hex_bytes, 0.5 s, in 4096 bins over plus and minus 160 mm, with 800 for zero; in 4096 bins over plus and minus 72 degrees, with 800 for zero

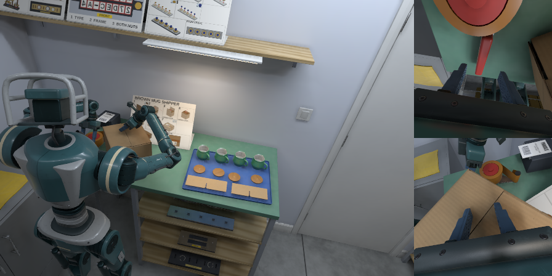R -391 884 1247, -71 68 18, 24 0 97, 42. L -614 1003 1257, -9 89 -45, 97 -2 -24, 60. Base. Camera 1104, 6 59 81, 100 -10 0

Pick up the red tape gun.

8008008008008008009D58177F88497F87EF7DF744800800800
